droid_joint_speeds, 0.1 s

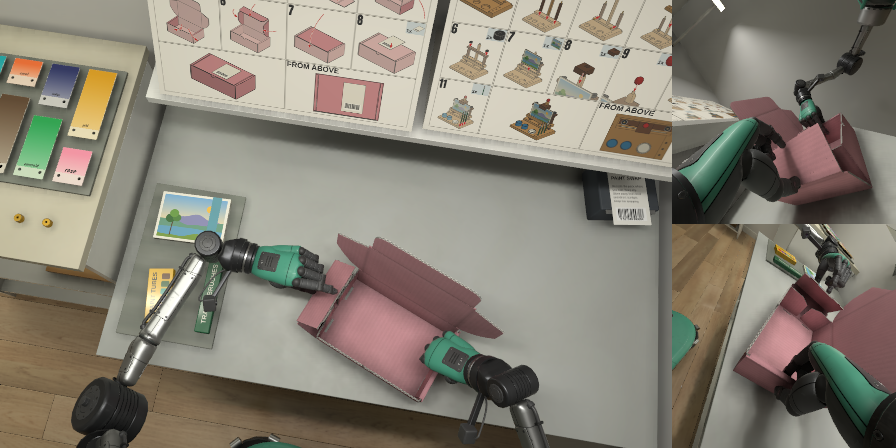R joints 61 41 -56 93 84 -71 -40, 515 -104 847, 0 -5 -100, 19 98 -5, 0, tips 15 38 122, 16 56 123, 7 45 63, -10 43 56, -22 41 51. L joints 44 39 -30 68 133 -75 -88, 555 157 903, 11 -75 -65, -9 64 -76, 31, tips 16 -16 125, 15 -80 125, 6 -44 74, -10 -40 66, -21 -39 60. Torso joints 226. Base. Camera 369 44 2018, 27 12 -95, 40 -92 0

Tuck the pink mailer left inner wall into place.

[0.00, -0.01, 0.00, -0.04, 0.01, 0.00, -0.02, 1.00, 0.000, 0.000, 0.000, 0.000, 0.000, 0.000, 0.000, 0.000, 0.000, 0.000, 0.000, 0.000, 0.000, 0.000, 0.000, -0.01, -0.09, -0.08, 0.16, -0.13, 0.19, 0.10, 0.66, 0.000, 0.000, 0.000, 0.000, 0.015, 0.001, 0.000, 0.000, 0.000, 0.000, 0.000, 0.000, 0.000, 0.000, 0.000, -0.001, 0.000, 0.000, 0.00]
